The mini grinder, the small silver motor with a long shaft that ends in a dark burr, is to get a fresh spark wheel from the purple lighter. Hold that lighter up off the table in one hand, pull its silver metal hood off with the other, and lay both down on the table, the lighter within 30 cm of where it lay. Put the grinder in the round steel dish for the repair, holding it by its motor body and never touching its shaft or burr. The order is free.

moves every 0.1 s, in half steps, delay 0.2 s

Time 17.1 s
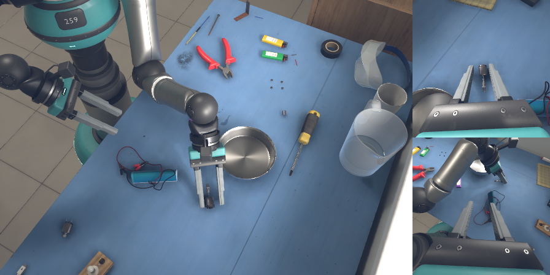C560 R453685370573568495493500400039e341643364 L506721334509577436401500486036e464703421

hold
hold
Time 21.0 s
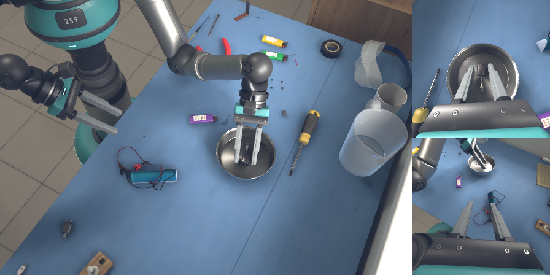C560 R453685370573568495493500400039e341643364 L527718360491577437401500515037e486704435

hold
L501484502
L502466504
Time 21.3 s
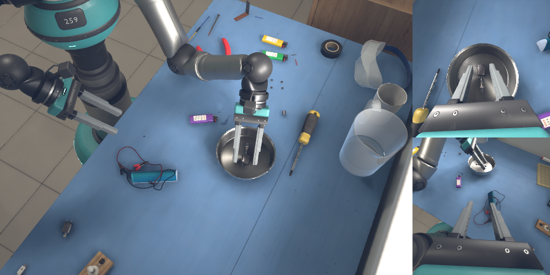C560 R453685370573568495493500400039e341643364 L527718360491577437401500515039e486704435

L503446507e526488494
L506432513e547482506
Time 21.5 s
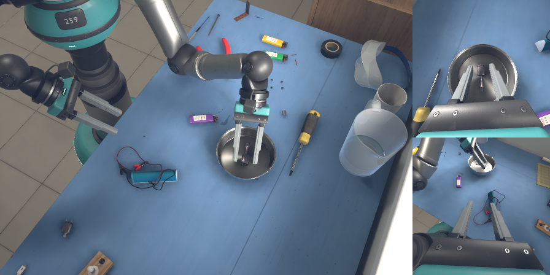C560 R453685370573568495493500400039e341643364 L527715361491577437401500515039e486704435

L513418518e571470519
L521412521e584458528
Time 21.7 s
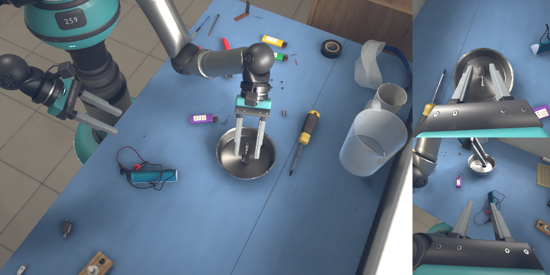C560 R453685370573568495493500400039e341643364 L528709362491577437401500515039e489703434

L527414525e587450534
L530422526e582444536
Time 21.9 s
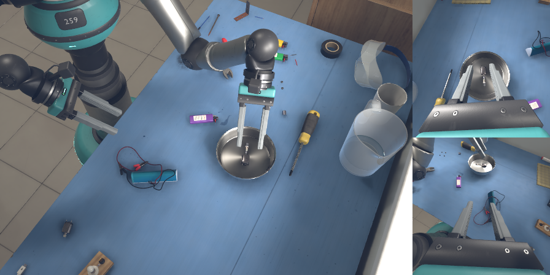C560 R453685370573568495493500400039e341644364 L529700364491577437401500514039e496700436

L526434521e567448533
L521446516498502501500e551454524
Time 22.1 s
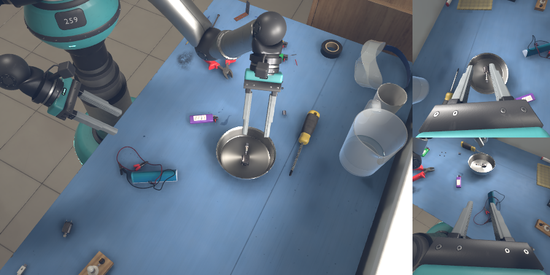C560 R453685370573568495493500400039e341643364 L533690367491577437401500514039e506694440

L515460513e535466517
L511472510e524474513
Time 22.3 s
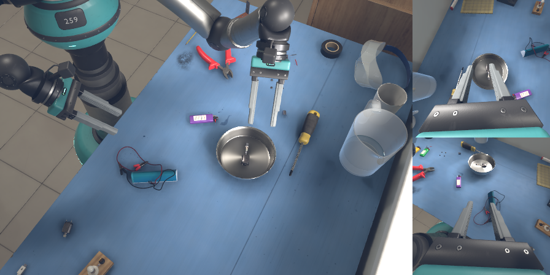C560 R453685370573568495493500400039e341643364 L535684369491577437401500514039e513689443

L507482505500500500500e516482510
L506490504e511486510
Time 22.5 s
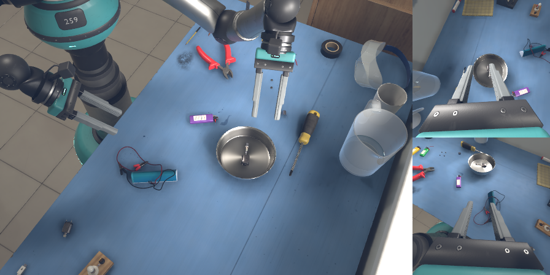C560 R453685370573568495493500400039e341644364 L537680370490576436401500515039e517685446

Le507492505
hold
